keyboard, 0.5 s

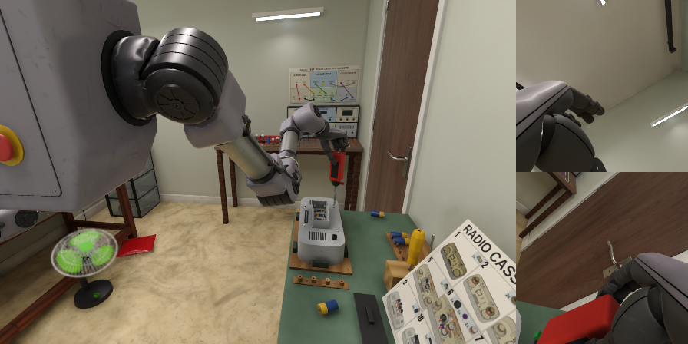R 280 302 911, 35 93 -8, 64 -18 75, 36, tips 13 20 124, 23 70 125, 5 72 125, -12 43 56, -28 40 51. L -545 209 721, 28 16 95, 2 98 -18, 96, tips 15 12 123, 26 -105 124, 5 -106 125, -16 -106 122, -40 -102 103. Base. Camera 590, -1 35 94, 100 4 0

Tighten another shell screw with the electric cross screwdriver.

R> f6 x15 thumb 1 0 -1
